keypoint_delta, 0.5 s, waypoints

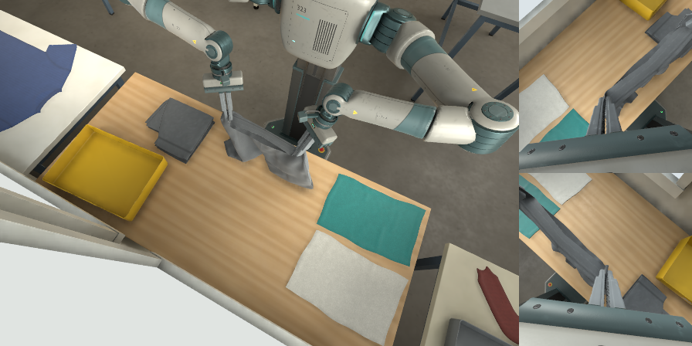R -103 836 577, 4 95 -30, -100 2 -10, 5. L 151 836 432, -28 95 -12, -43 -1 90, 4. Base. Camera 1986, 1 92 38, 100 -1 0

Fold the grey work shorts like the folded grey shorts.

R465581447493496484503495486 L474581443490495483487494492 B500500500
